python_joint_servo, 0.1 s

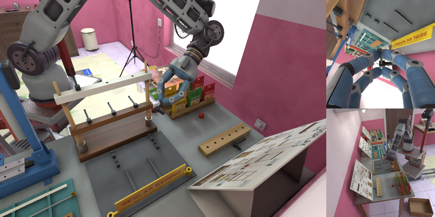R joints -14 41 86 -37 92 28, 806 -28 235, -35 -71 -62, 93 -17 -33, 0, tips 18 -7 147, 18 9 147, -18 7 146, -18 -5 146. Torso joints 415. Base. Camera 946 -460 572, -24 73 -64, 95 32 1
arm.servo_j([-0.238, 0.719, 1.507, -0.649, 1.597, 0.482])
arm.gripper.move(0.000)
arm.move_thumb(0.018, -0.007, 0.147)
arm.move_index(0.018, 0.009, 0.147)
arm.move_middle(-0.018, 0.007, 0.146)
arm.move_ring(-0.018, -0.005, 0.146)
torso.move(0.415)
base.move(0.000, 0.000, 0.000)

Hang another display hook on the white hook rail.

arm.servo_j([-0.283, 0.595, 1.596, -0.715, 1.649, 0.315])
arm.move_thumb(0.018, 0.001, 0.143)
arm.move_index(0.018, -0.004, 0.141)
arm.move_middle(-0.018, -0.003, 0.141)
arm.move_ring(-0.018, 0.005, 0.141)
